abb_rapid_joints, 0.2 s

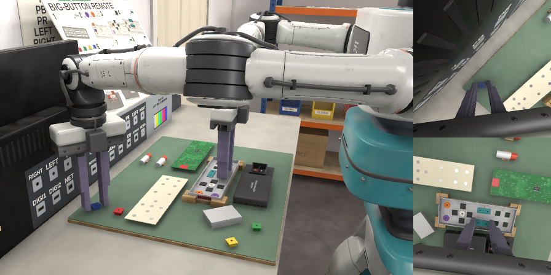R joints 93 14 -98 101 -88 82 -91, 391 -1 888, 0 0 -100, -4 -100 0, 35. L joints 93 20 -105 51 101 -81 -10, 615 199 877, 0 0 -100, -64 -77 0, 25. Torso joints 346. Base. Camera 257 773 1267, 21 -91 -36, -97 -24 3
T_ROB_R: MoveAbsJ [93.5,14.0,-97.9,101.2,-87.9,82.4,-90.8], vmax, fine, tool0;
T_ROB_R: g_MoveTo 35.2;
T_ROB_L: MoveAbsJ [93.1,20.0,-105.4,51.1,101.3,-80.9,-9.7], vmax, fine, tool0;
T_ROB_L: g_MoveTo 25.2;
Set_torso [345.7];
Set_base [0.0,0.0,0.0];

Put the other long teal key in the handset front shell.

T_ROB_R: MoveAbsJ [93.1,13.9,-98.2,101.1,-88.4,82.1,-90.6], vmax, fine, tool0;
T_ROB_R: g_MoveTo 32.3;
T_ROB_L: MoveAbsJ [93.0,20.0,-105.4,51.1,101.3,-80.9,-9.8], vmax, fine, tool0;
Set_base [-0.1,0.0,0.0];
